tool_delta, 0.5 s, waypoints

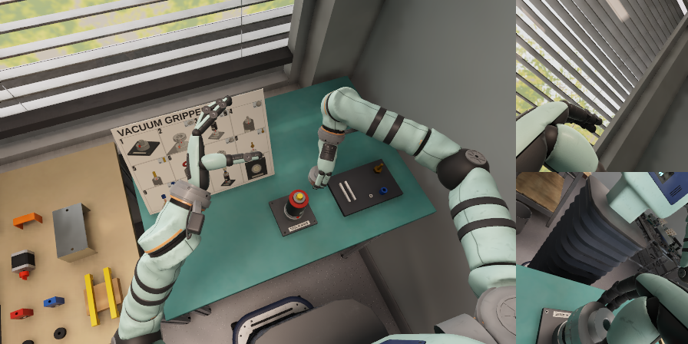R 203 757 368, -1 100 0, -27 0 -96, 49, tips 14 7 104, 18 68 105, 4 70 105. L -10 414 280, 86 -12 49, 50 31 -81, 81, tips 13 10 103, 18 -89 104, 3 -89 105. Base. Camera 953, 4 90 44, 100 -4 0

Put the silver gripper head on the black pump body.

R464550509499500460485t500515499i500490499m500494499 L500500499500500500500
